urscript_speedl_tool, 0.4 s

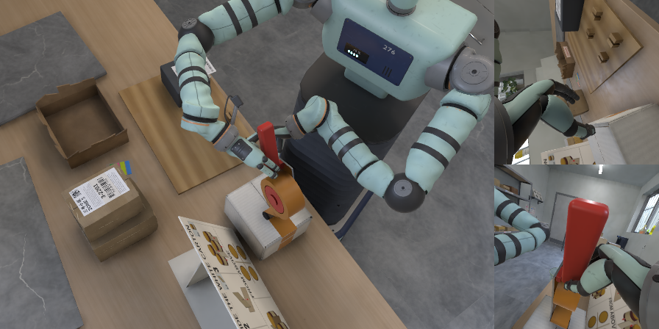R 140 990 533, 65 76 3, 47 -36 -81, 16, tips 11 23 105, 17 50 106, 4 52 105. L 130 1152 643, -32 69 -66, 90 0 -44, 55, tips 13 -7 104, 17 -73 105, 4 -75 106. Base. Camera 1282, 7 88 48, 100 -8 0

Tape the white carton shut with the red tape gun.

speedl(in_tool([0.015, -0.116, -0.042, -0.04, 0.01, 0.00]), a=5) # right
rq_move(253) # right
set_thumb([0.000, 0.000, 0.000]) # right
set_index([0.000, 0.000, 0.000]) # right
set_middle([0.000, 0.000, 0.000]) # right
speedl(in_tool([0.100, -0.088, 0.017, -0.01, -0.73, 0.00]), a=5) # left
rq_move(125) # left
set_thumb([0.000, -0.014, 0.000]) # left
set_index([0.000, 0.015, 0.000]) # left
set_middle([0.000, 0.015, 0.000]) # left
set_base([0.000, 0.000, 0.000])
